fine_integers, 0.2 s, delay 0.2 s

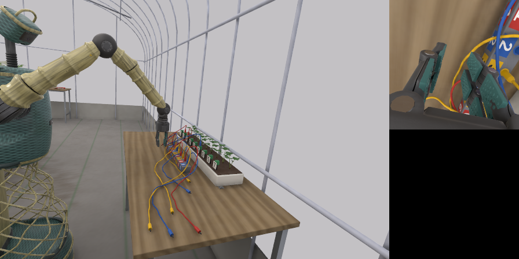R 829 -89 81, 0 1 -100, 100 -4 0, 36. Base. Camera 486 -1358 498, 40 89 -23, 92 -39 10
82890,-8887,8074,-22634,-21727,-75,3552,0,0,0

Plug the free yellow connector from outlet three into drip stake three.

85153,-9988,4143,-23214,-21206,-119,2052,6,1,2
